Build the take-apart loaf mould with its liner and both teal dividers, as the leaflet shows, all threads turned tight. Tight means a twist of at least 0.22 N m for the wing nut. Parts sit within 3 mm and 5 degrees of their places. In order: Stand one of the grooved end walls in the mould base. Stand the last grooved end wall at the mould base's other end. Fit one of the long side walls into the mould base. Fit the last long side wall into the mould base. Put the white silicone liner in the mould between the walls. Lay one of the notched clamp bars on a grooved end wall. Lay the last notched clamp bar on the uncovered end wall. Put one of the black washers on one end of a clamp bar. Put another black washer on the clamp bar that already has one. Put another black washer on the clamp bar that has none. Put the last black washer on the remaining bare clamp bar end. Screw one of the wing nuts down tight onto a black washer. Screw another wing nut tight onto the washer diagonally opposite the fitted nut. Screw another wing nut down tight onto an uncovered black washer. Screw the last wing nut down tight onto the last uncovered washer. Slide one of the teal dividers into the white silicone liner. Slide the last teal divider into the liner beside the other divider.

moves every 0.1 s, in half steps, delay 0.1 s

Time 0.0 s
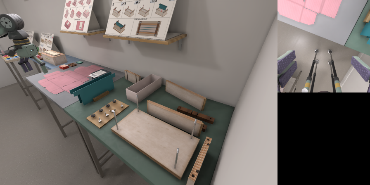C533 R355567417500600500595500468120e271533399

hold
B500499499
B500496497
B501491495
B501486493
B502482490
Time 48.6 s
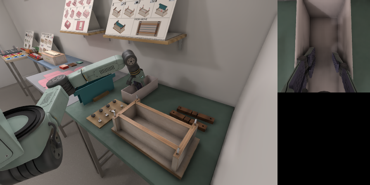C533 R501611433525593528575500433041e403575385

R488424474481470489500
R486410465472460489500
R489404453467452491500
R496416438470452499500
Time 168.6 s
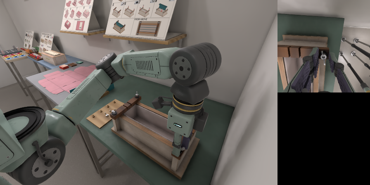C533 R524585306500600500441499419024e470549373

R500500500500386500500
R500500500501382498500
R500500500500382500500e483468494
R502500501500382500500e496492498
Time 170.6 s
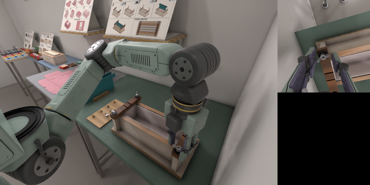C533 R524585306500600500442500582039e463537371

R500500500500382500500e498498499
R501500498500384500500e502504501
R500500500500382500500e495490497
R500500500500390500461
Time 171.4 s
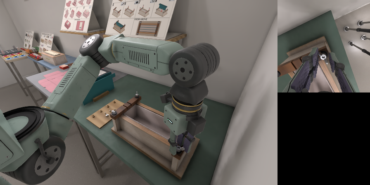C533 R524585306500600500411500455022e461532370

hold
R498498499
hold
hold
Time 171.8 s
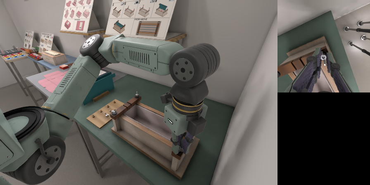C533 R524585306500600500410500455011e461532370

hold
hold
hold
R500498500500550500500e515528509
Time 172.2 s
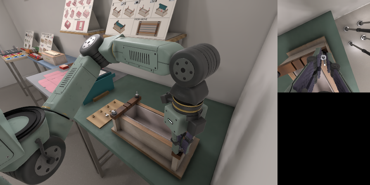C533 R524585306500600500410500456011e461532370

R499498502500600500500
R499498502500616500500
R499498502500614500500e528556511
R499498502498618499500e523546506
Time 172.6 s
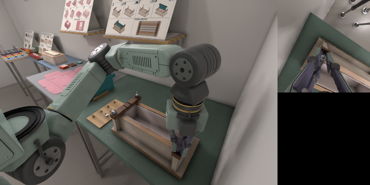C533 R524585306499600500403499525011e465540372

R499498502498618499500e512524503
R500498500500618500500e502504501
R502498501500618500500e498498499
R502498501500616500500e497498501
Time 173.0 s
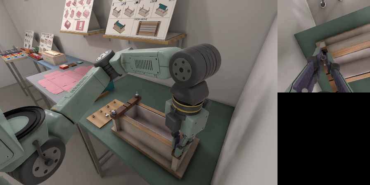C533 R524585306500600500459499591011e468547373

R500498500499616502500e497498503
R500498500499618502500e504506502
R500498500499608502500e500498500
R500498500499568502500e494490499
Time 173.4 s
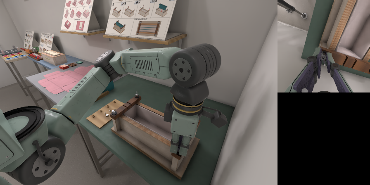C533 R524585306500600500544500590011e468547373

hold
R500498500499504502500
hold
hold
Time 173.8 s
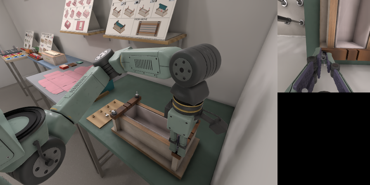C533 R524585306500600500561500579011e468546373

hold
hold
R500496500
hold
R500496500500500500500
hold
hold
R500496500500500500510
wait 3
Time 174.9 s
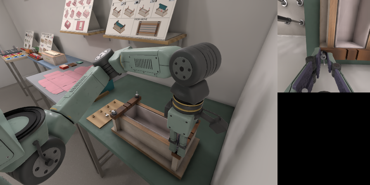C533 R525585306500600500561500579018e468546373

hold
hold
R500500500500474500518
R500500500500426500500
R498500499500392500500
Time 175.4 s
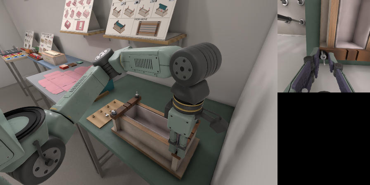C533 R525585306500600500559500580021e467544373

R498500499500384500500e485472495
R499500502500384500500e497498501
R500500500500384500500e497498501
R498498499500384500500e500500500
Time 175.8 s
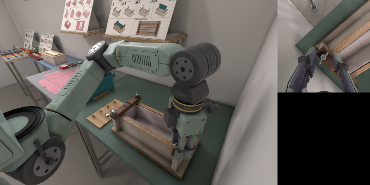C533 R524585306499600500483500599039e464538372

R498498499500382500500e498498499
R500500500500384500500e496494498
R500500500500384500500e500500500
R501500498500384500500e494486495
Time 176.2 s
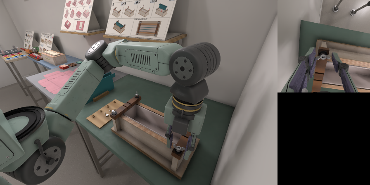C533 R524585306499600500408500539039e463537371

R501502498500384500500e489474490
R500500500502410501461e497490497
R500500500500456500500
hold
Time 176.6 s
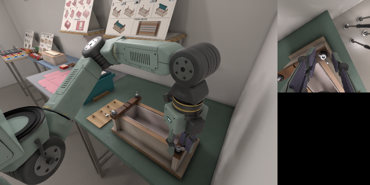C533 R524585306499600500409499459037e462534370

R500500500500500500500
hold
hold
hold
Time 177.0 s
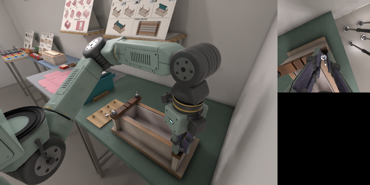C533 R524585306500600500410500456013e462535371

hold
hold
hold
hold
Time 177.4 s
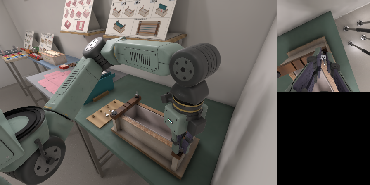C533 R524585306499600500410499456011e462535371

hold
R500498500500546500500e514526509
R500498500500594500500
R499498502500608500500
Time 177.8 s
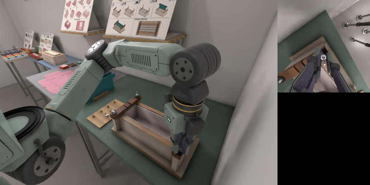C533 R524585306499600500402499479011e463537371

R500498500500610500500e526554510
R500498500498610499500e515532505
R502498501498610499500e502508501
R502498501498612499500e498498499
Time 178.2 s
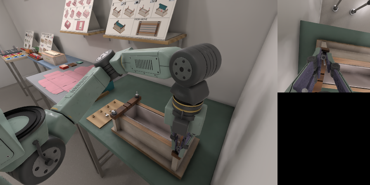C533 R524585306499600500419499559011e468547373

R502498501498612499500e496496500
R500498500498610499500e503502499
R500498500500610500500e500500500
R502498501500612500500e502504501
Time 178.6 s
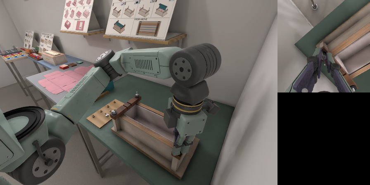C533 R524585306500600500491500600011e468547373

R502498501498610499500e500502500
R501498498499610502500e500498500
R501498498499608502500e503500499
R501498498499610502500e497496501
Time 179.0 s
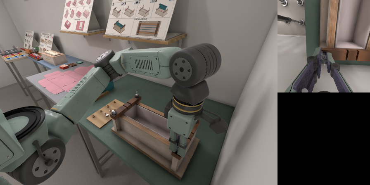C533 R524585306500600500568500574011e468547373

R501498498500612500500e502504501
R501498498499612502500e500498500
R501498498499610502500e499500502
R500498500500612500500e503502499
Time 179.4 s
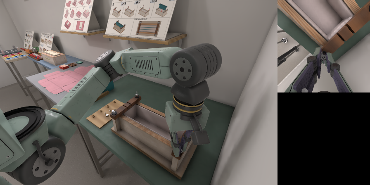C533 R525585306500600500600500498011e469547373

R500498500500610500500e501498498
R498498499499602502500e500498500
R498498499499590502500e498496499
R500498500500574500500e496492498
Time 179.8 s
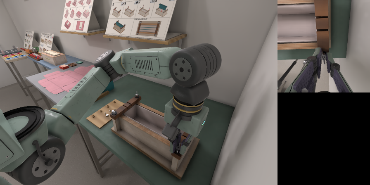C533 R525585306500600500569500428011e469547373

R499498502500556500500
R499498502502534501500
hold
hold
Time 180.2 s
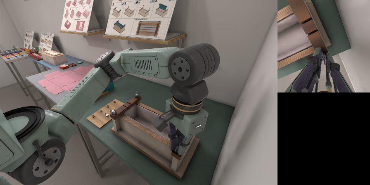C533 R524585306500600499542499409011e468547374

R499498502502502501515
R499496502
R499484502
R500474500
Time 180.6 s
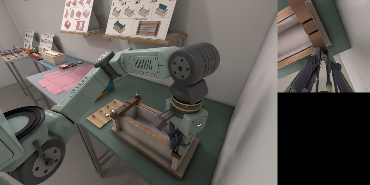C533 R524584306500600500541499409019e468547374

R497470503500498500500
R489470510500494500500
R475478526500482500500
R456486543500468500500
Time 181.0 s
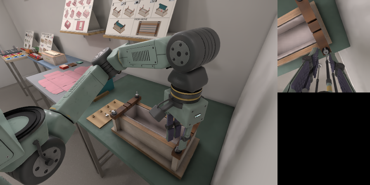C533 R522578308501600500544500410026e467544373

R436492561500454500500
R423494576500444500500e382494536
R415496584500438500500e365496530
R412498585500436500500
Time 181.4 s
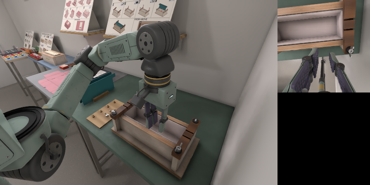C533 R508576323502600500574499433026e447543380

R411500587500434500500
R410502588500434500500e352508495
R410502588500434500500e340488470
R408502589500432500500e344492456
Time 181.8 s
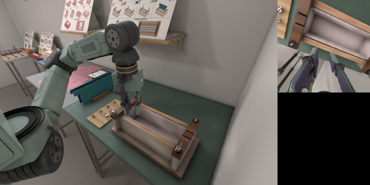C533 R488576342503600500597497477026e415545382

R409510586500434500500e365510453
R417524585499434502500e375496437
R424544579499436502500e393498435
R430560571499436502500e414516447
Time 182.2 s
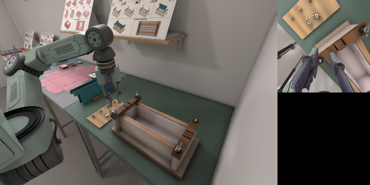C533 R468580361503600501596497528026e383545370

R440572563499442502500e439526461
R451572552498450504500e454524470
R462564540498460504500
R470554530501470503500
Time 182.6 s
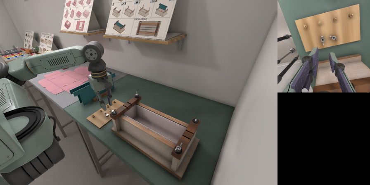C533 R456596373501600499576500565026e368549361

R483536517502482501500
R492524507502490501500
R498512504
hold
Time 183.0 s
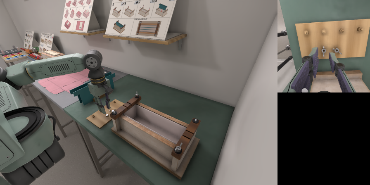C533 R452603377500600500567500574026e364553358

hold
hold
R501506498
R501516498
R501524498
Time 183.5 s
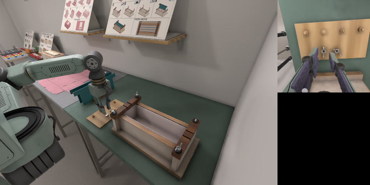C533 R452604376500600500568500574026e365553358

R500526500
R500528500
R500528500
R500522500
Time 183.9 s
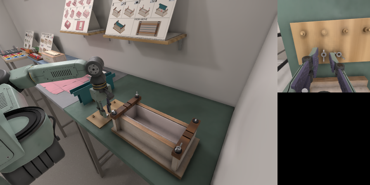C533 R452610376500600500568500574026e364556359

R500514500
R500506500
hold
hold
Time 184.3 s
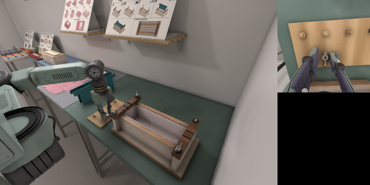C533 R452613376500600500568500574026e364557359

R500500500501500498474
hold
hold
hold
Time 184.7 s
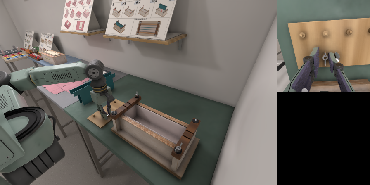C533 R452613376501600501568499574019e363557359

hold
hold
hold
hold
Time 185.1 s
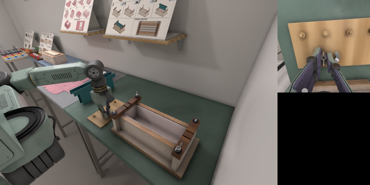C533 R452613376501600501568499574012e363557359

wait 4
R500502500
hold
hold
R504490500497496501500
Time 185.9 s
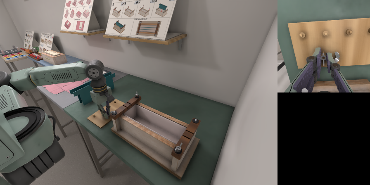C533 R452613376501600501568499574012e363557359

R510476498498488499500
R522452495500474500500
R536432490498458499500
R550414488498442499500
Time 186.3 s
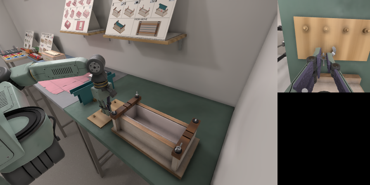C533 R456605376501600500556500583012e366553360

R560402486498432499500e553428514
R571400480496424498500e565446526
R581412474496420498500e576462535
R585440469498424499500e583476541
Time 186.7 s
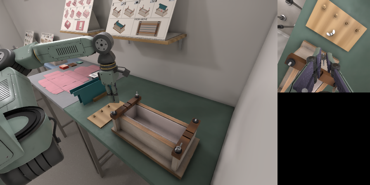C533 R470584372502600499505501600012e378539364

R591462461498428499500e593490546
R602480451497426501500e613502550
R610494448499424502500e622498541
R614498445500422500500e631502532
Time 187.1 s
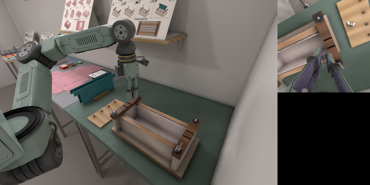C533 R492577362502600498450502587012e400535374

R614496445500422500500e633504522
R615500443500420500500e636504510
R617502442500422500500e636506497
R612502444500426500500e627504484
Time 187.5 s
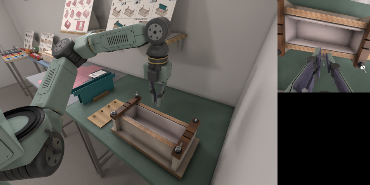C533 R517576350500600499410501544012e430535379

R610502448500426500500e620502474
R596504454503434499500e597494468
R582504461503444499500e581500469
R559506472501458498500e562516480
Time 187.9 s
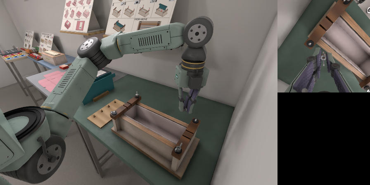C533 R540576339499600500400499493012e456535373

R544512481501470498500e543516487
R525518489501484498500e522510495
R508518497501494498500
R500512500
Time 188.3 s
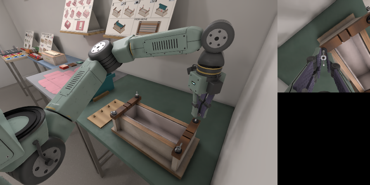C533 R548579335500600500403500475012e467537370

hold
hold
R500500500
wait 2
R501506498
R502512496499500502500
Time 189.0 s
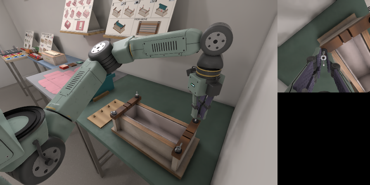C533 R548580335500600500403500474012e467538370

R502514496
R501512498
R500510500
R500508500
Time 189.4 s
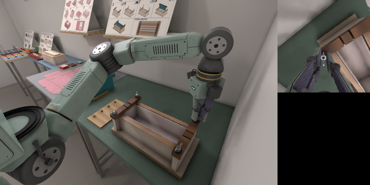C533 R548583334499600500403499474012e467539370

R500506500
R500508500500506500500
R500502500500546500500
R500502500500588500500
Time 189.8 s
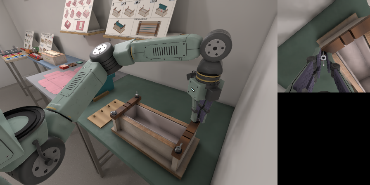C533 R548584334499600500403499476012e467539371

R500502500498606499500
R500502500498610499500
R500502500498610499500e512534508
R500502500499610502500e505516503
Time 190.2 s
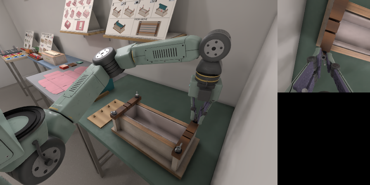C533 R548584335500600500412499548011e469545372

R500502500499610502500e500502500
R500502500500610500500
R500502500497608501500e497500501
R500502500499612502500
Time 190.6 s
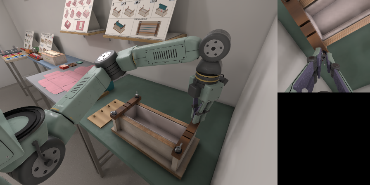C533 R548584335500600501475499597011e470547373

R499502502500610500500e502504501
R499502502499610502500e498494499
R499502502499610502500
R499502502499610502500e500500500
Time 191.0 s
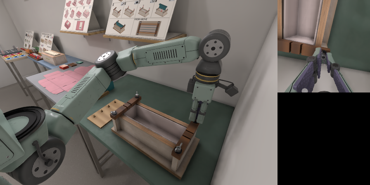C533 R548584335500600500555500583011e469547373

R501502503499610502500e499492497
R501502503499610502500
R501502503499608502500e504506500
R502502501499610502500e501498498
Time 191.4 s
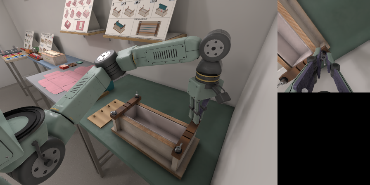C533 R548584335500600500599500515011e470547373

R502502501500610500500
R502502501500608500500e503500499
R502502501500608500500e501494498
R502502501500606500500e503502499
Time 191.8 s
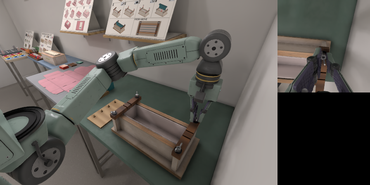C533 R548584335500600500577500436011e470547372

R502502501500606500500e501496498
R502502501500602500500
R504502502500564500500
R504502502500522500500
